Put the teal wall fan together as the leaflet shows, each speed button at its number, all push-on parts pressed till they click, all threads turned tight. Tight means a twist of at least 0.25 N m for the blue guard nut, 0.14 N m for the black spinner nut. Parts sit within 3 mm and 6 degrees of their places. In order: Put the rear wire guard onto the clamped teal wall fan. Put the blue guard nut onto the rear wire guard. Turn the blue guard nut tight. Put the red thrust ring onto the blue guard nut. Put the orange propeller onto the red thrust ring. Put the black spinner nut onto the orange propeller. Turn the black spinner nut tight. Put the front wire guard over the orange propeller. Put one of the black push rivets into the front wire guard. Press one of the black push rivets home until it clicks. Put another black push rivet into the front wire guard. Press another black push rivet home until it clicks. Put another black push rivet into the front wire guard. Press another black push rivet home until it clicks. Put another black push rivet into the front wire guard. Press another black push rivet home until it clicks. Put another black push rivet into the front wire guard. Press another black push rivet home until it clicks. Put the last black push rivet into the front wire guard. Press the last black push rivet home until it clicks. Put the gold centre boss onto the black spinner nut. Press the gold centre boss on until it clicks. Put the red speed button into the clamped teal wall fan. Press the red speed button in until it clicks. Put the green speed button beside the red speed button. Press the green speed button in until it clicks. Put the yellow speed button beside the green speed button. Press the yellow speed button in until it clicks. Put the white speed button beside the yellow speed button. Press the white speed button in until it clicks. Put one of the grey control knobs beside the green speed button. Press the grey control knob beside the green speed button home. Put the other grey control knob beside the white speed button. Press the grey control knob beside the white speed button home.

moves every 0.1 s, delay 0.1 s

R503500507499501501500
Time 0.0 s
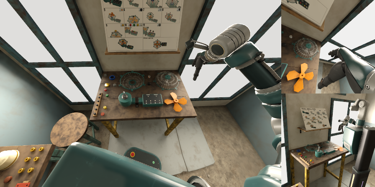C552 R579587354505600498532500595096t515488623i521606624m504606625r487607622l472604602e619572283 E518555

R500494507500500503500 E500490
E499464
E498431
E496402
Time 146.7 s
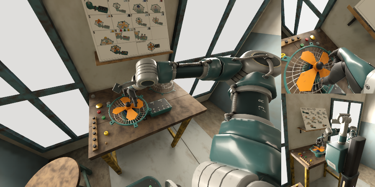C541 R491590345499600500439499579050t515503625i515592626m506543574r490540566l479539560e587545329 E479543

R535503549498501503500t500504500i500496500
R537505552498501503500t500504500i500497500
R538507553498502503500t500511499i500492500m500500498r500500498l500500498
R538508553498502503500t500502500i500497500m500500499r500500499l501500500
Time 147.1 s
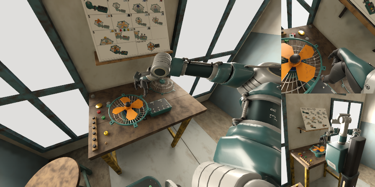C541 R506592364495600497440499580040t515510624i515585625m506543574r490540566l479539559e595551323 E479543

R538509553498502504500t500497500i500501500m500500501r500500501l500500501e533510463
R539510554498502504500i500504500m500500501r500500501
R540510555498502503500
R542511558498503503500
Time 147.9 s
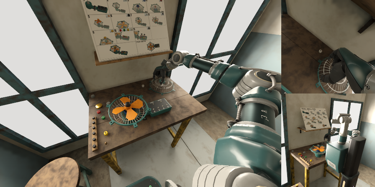C541 R535600403486599492445499584040t515509624i515585625m506543574r490540566l478539560e592555327 E479543

R553510560499509501500
R548512550500509500500
R540515538500509499500
R535510529501509498500
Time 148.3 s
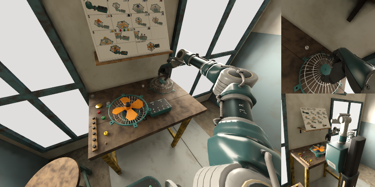C541 R546606419484598490447500585040t515509624i515585625m506543574r490540566l478539560e580559336 E479543

R531504523
R529498521
hold
hold
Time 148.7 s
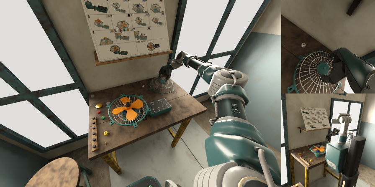C541 R548610422485598491448500586040t515509624i515585625m506543574r490540566l478539560e578561337 E479543

R527500519
R527504518500506499500
R528508517
R528510518t500504500i500497500
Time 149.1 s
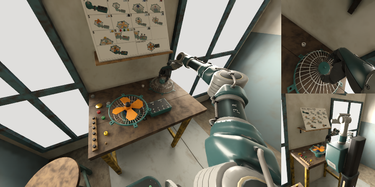C541 R548611421485598490448501585040t515509624i515585625m506543574r490540566l478539560e578562337 E479543

R528508519501507499500t500506500i500495500
R527505520i500495500
R527501520t500504500i500495500
Rt500503500i500495500
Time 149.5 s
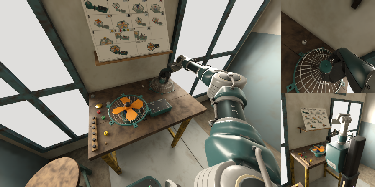C541 R548615421485598490447500585032t515514624i515579625m506543574r490540566l478539560e578563337 E479543

Ri500495500
Rt500504500i500501500
Ri500501500
Rt500505500
Rt500505500
hold
Rt500505500
hold
Rt500501500
Rt500506499i500493499m500500499r500500499l501500499
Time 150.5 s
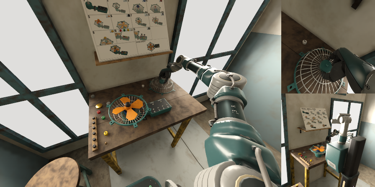C541 R548615421485598490447501585026t515520624i515577625m506544573r490540565l479539559e578563337 E479543

Rt501514497i502486498m500500497r500500497l501500497
Rt501520496i502481497
Rm500500497r500500497l501500497
Rt501519496i502481497m500500497r500500497
Rm500500497r500500497l500500498
R527497520m500500497r500500497l500500498
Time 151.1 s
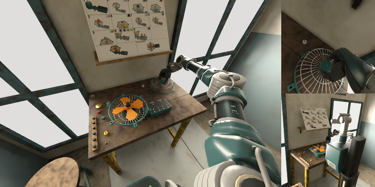C541 R548615421485598490447501585025t515521624i516577625m506544569r490540562l479539556e578563337 E479543

R526490517500506499500
R523480512m500500497r500501497l500501498
R512470500500503500500
R500468486500500502500m500500497l500501498e560475453
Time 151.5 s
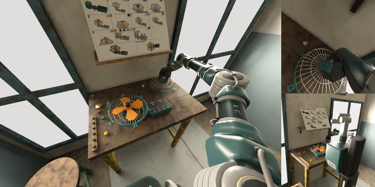C541 R547609418486598490446501584025t515521624i516577625m506544565r491540558l479540553e581561335 E479543

R491470475499498502500
R483473468498496502500m500501498r499501499
R478475466498495502500l500501499
R474475465498494503500
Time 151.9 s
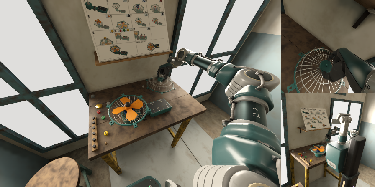C541 R538598403484598488441500581025t515521624i516577625m506544563r490541557l478541552e591555327 E479543

R472475464498493502500t502519495r500502499
R471476462498492502500
R471476462498493502500
R471477464498493501500e533498461
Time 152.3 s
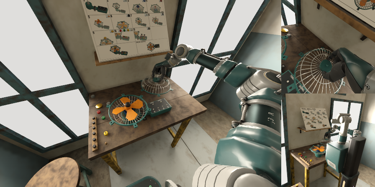C541 R529590389482597485435500576025t515521624i516577626m506545563r490543556l478542551e595554323 E479543

R471477465499493501500e529495464
R469479465499493501500
R468481465498492501500
R467483465499492500500
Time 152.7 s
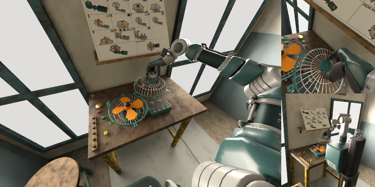C541 R515579371483597483427499569025t515521624i516577626m506545563r490543556l478542551e597550321 E479543

R466486465500492500500
R465489465500492500500
R464493465500492499500
R464496465501492499500
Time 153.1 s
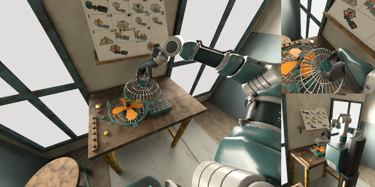C541 R504576357486597482421499561025t515521624i516577626m506545563r490543556l478542551e595548322 E479543

R464500464501492499500t503518496i501481496e511491486
R465503465501492498500e508488489
R469508470501493498500e508490490
R476513478500495499500e511496489
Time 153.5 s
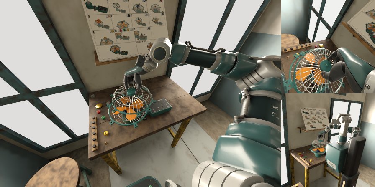C541 R490577342491598484415501552025t517521624i515577625m506545563r490543556l478542551e590545326 E479543

R486517489499497500500e516499485
R492517497
R496510501
Rt500519496
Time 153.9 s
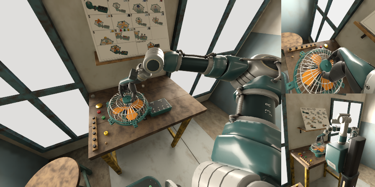C541 R486585337492598484413501549025t517521624i515577625m506545563r490543556l478542551e587545329 E479543

hold
hold
hold
hold
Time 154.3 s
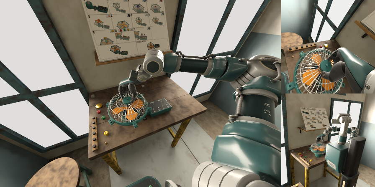C541 R486585337492598484413501549025t516521624i515577625m506545563r490543556l478542551e587545329 E479543

R497496503
R496495503
hold
R497497502
hold
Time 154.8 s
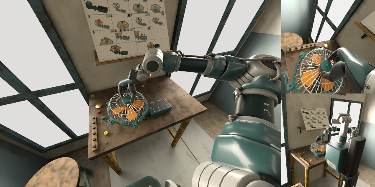C541 R486584338492598484413501549025t516521624i515577625m506545563r490543556l478542551e587545329 E479543

Rt499519496
R498498502
R498501503500499501500
R498503503
R498505502
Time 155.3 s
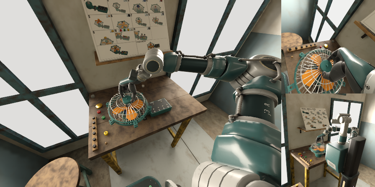C541 R486585338492598484413500549025t514521624i515577625m506545563r490543556l478542551e587545329 E479543

R498505502
R498504502
R497501502
R497499502
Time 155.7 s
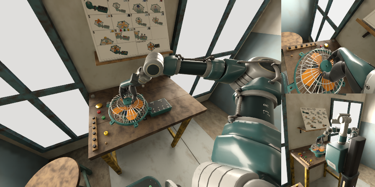C541 R486588338491598485413500549025t514520624i515577625m506545563r490543556l478542551e588547329 E479543

hold
Rt502519496
hold
R498498502
R498497502
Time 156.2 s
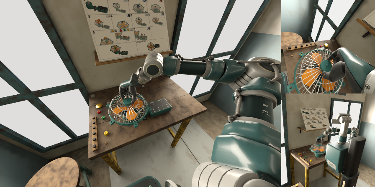C541 R486588338492598485413500549025t514520624i515577625m506545563r490543556l478542551e587547329 E479543

R498495502500500501500
R497494502
R497494502
R497495502499501500500
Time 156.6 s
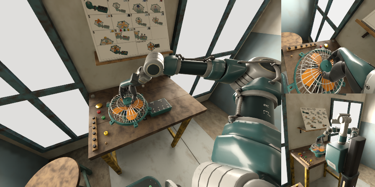C541 R486587338491598485413499549025t515520624i515577625m506545563r490543556l478542551e588547329 E479543

R497497502
R497499502
R497501502
R497501502
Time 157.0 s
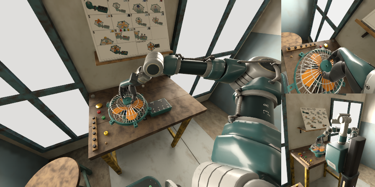C541 R486587338491598485413500550025t515520624i515577625m506545563r490543556l478542551e588547329 E479543

R498501502
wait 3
R497498502t501511498i501490498
Rt500501500i500499500
R497497502t500499500i500501500
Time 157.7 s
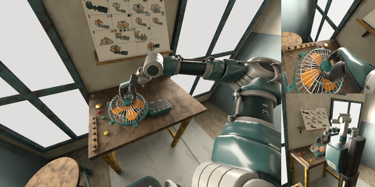C541 R486588338491598485413500550026t515520624i515577625m506545563r490543556l478542551e587547329 E479543

Rt500498500i500501500
Rt500498500i500501500
R498496502t500498500i500502500
R498487502t500492500i500506500m500499504r500499502l500499501
R497478501t501503500i501497500m500499511r500497510l501497509
R493475497500496501500t501506500i501489500
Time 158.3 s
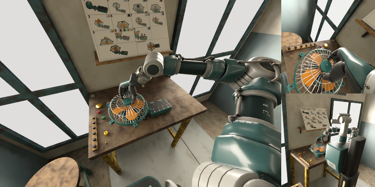C541 R486586338491598485413500550033t514515625i514582625m506544564r490543556l478541551e588546329 E479543

R489479492501491501500t500511500i500488500
R480485482502484501500t500505500i500495500e509486489
R472492473504477501500t500504500i500495500m500500501e502484494
R466498466504471501500t500501500i500497500e494484500
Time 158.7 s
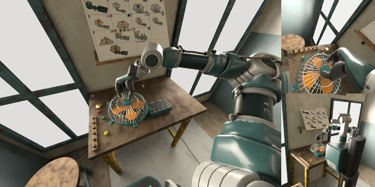C541 R482579334492599486408498540019t515523625i515571625m506543574r490540566l479539560e585544331 E479543

R464503464504468502500t501507498i501491498m500500499r500500499l500501498e488487504
R464507465504467502500t500502500i500498500m500501500r500501500l500500499
R465511466504466501500t500507499i500493499m500500499r500500499l500500499
R466517469504465501500t499498501i499503501m500500501r500500501l500500501
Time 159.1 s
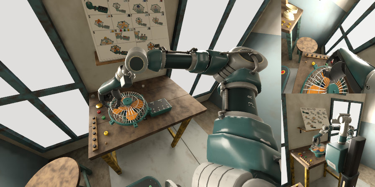C541 R469580319495599490400495498012t516528624i516565625m506544573r490540565l479539559e573543338 E479543

R467522472504465501500
R469528475504465501500e463499511
R470532478504465501500e459499509
R472536480504465501500
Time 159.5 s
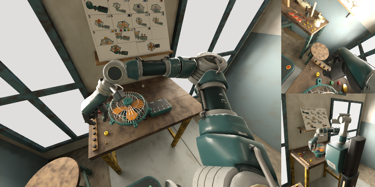C541 R458590306498600495413496450014t515526625i515567625m506544574r490540566l478539560e554550346 E479543

R473538482504467500500
R477539486503473500500
R481538490502480500500
R488533496501488500500e485497500
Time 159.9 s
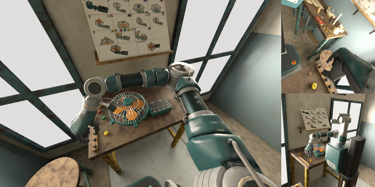C541 R449605298499600499444498417015t515526625i515568626m506544574r490540566l478539560e535561348 E479543

R493527500
R495517503
hold
hold
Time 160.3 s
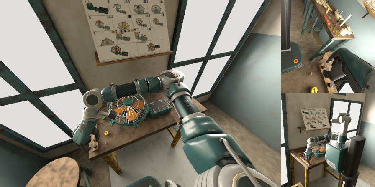C541 R447617296499600499453499412015t515526625i515568626m506544574r490540566l478539560e531568348 E479543

hold
R495502502
R495505502
R495509502501501499500
R495511502502501499500t500504500i500497500
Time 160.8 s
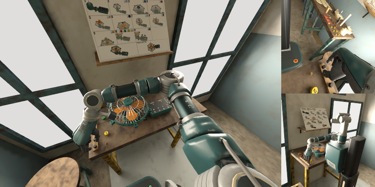C541 R447618296499600499453499412015t515526625i515568626m506544574r490540566l478539560e530568348 E479543

R495509502t500507500i500494500
R495506502
R496504503t500506500i500494500
Rt500505500i501494500
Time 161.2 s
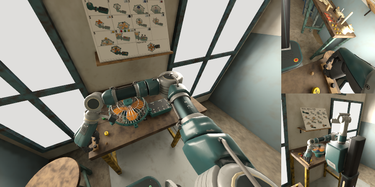C541 R447621296500600500452500412007t515532625i515563626m506544574r490540566l478539560e530569348 E479543

Rt500505500i501494500
Rt501504499i501496499
Rt501510496i501490496m500500498r500500498l500500498
Rt502517493i503484493m500500497r500500497l501500497
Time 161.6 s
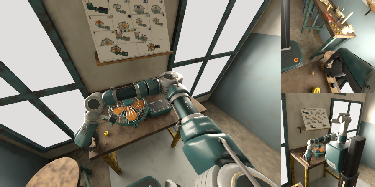C541 R447622296499600500453500412002t515534625i516560626m506544574r490540566l478539560e530570348 E479543

Rt502518493i503483493m500500497r500500497
Rm500500497r500500497l501501497
Rm500500497r500500497
Rm500500497r500500497l500500498
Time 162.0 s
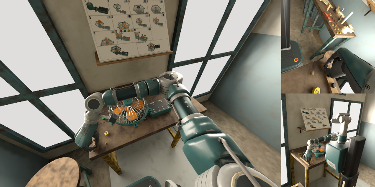C541 R447622296500600500453500412000t515536624i516559625m506544571r490540563l479540556e530570348 E479543

R495499503m500500497r500500497l500500498
R495492502
R496483503500499499500m500500497r500501497l500501498
R499474505500493500500
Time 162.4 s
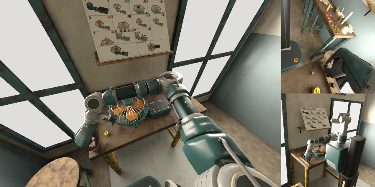C541 R447621296500600500452500412001t515536624i516559625m507544567r490540559l479540554e530569348 E479543

R503470510501486500500m500500497l500501498
R508468514501475500500
R512468518501466500500m500501498r500501499l500501499
R515469521501460500500e492468499
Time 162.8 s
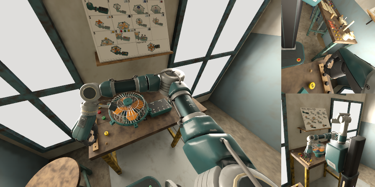C541 R451607299499600500476500403001t515536624i516559625m507544564r490541557l478541551e529565348 E479543

R515470522501459500500e489466498
R515471522501458499500r499501499e490470498
R515472521501458499500e490471497
R515474521501459500500e495462496
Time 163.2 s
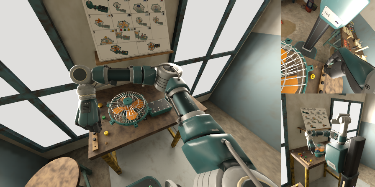C541 R460595307498600500532501405001t515536624i516559625m507545563r490542556l478542551e523558347 E479543

R513478520501461500500e500452494
R510486517501468500500e504453494
R505497512501477500500e506460494
R500509508501486500500e507465494
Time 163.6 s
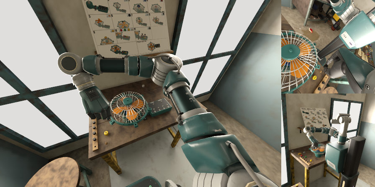C541 R467587314497600500573502432001t515536624i516559625m507545563r490542556l478542551e522548346 E479543

R497515505e509471495
R495512503500498500500e509476496
Re508478496
hold
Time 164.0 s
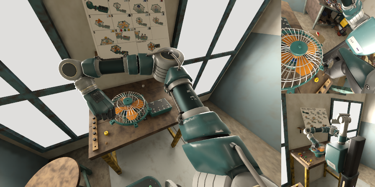C541 R468591315498600500579502438001t515536624i516559625m507545563r490542556l478542551e522545345 E479543

hold
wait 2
R493502502
R492503501
hold
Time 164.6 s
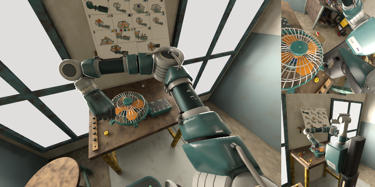C541 R468591315498600500579502438001t515536624i516559625m507545563r490542556l478542551e521545345 E479543

hold
hold
R494502502
R494504501
R494505501
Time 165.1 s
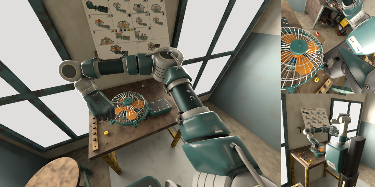C541 R468592315498600500579502438001t515536624i516559625m507545563r490542556l478542551e521545345 E479543

R495504501
hold
hold
hold
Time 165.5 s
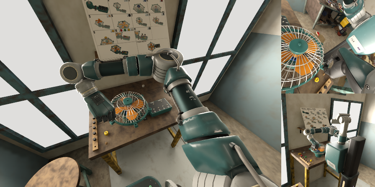C541 R468593314497600500579502438001t515536624i516559625m507545563r490542556l478542551e521546345 E479543

R493503501
R493504501
R493505501
R494504502t503516494r500501500
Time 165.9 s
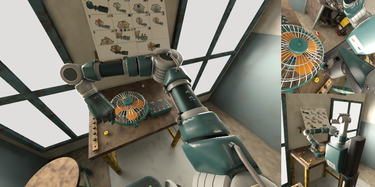C541 R468594314498600500579502438001t515536624i516559625m507545563r490542556l478542551e521546345 E479543

R494503502
hold
hold
hold
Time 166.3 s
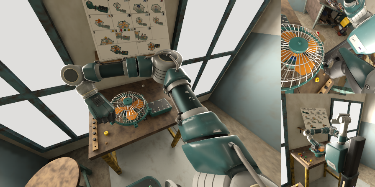C541 R468595314498600500579502438001t516536624i516559625m507545563r490543556l478542551e521547346 E479543

R495501501
R495503501
R495504502
hold
R494502502
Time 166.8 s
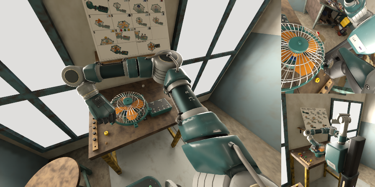C541 R468596314498600500579502438001t516536624i516559625m507545563r490543556l478542551e521547346 E479543

hold
hold
Rt502512496i502487495
R494500502t501504499i501495499
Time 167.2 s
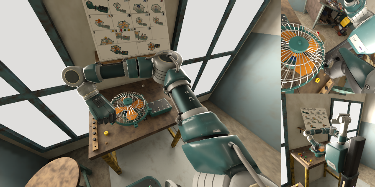C541 R468596314498600500579502438001t516536624i516559625m507545563r490543556l478542551e521548346 E479543

Rt500499500i500501500
Rt500499500i500501500
R493500502t500499500i500502500
Rt500498500i500502500
